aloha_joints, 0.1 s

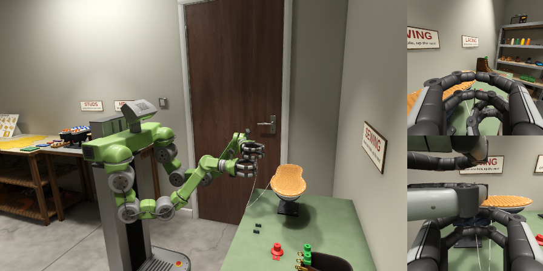R joints -35 5 66 69 -22 -67 133, 671 43 1001, 100 2 0, 2 -100 1, 0, tips 18 -7 130, 18 6 131, -18 6 130, -18 -6 130. L joints 6 26 56 63 92 -89 85, 670 38 1075, 56 -83 0, -83 -56 1, 0, tips 18 6 131, 18 -7 131, -18 -7 131, -18 7 131. Torso joints 397. Base. Camera 890 -1037 1444, -40 89 -24, 92 40 -5
[0.105, 0.460, 0.975, 1.106, 1.607, -1.548, 1.486, 0.00, 0.018, 0.006, 0.131, 0.018, -0.007, 0.131, -0.018, -0.007, 0.131, -0.018, 0.007, 0.131, -0.606, 0.086, 1.149, 1.201, -0.392, -1.171, 2.324, 0.00, 0.018, -0.007, 0.130, 0.018, 0.006, 0.131, -0.018, 0.006, 0.130, -0.018, -0.006, 0.130, 0.397, 0.000, 0.000, 0.000]

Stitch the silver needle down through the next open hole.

[0.109, 0.458, 0.977, 1.108, 1.611, -1.551, 1.488, 0.00, 0.018, 0.002, 0.128, 0.018, 0.000, 0.127, -0.018, -0.001, 0.127, -0.018, 0.001, 0.127, -0.606, 0.086, 1.149, 1.201, -0.393, -1.171, 2.324, 0.00, 0.018, -0.005, 0.128, 0.018, 0.001, 0.128, -0.018, 0.000, 0.127, -0.018, 0.000, 0.128, 0.397, 0.000, 0.000, 0.000]
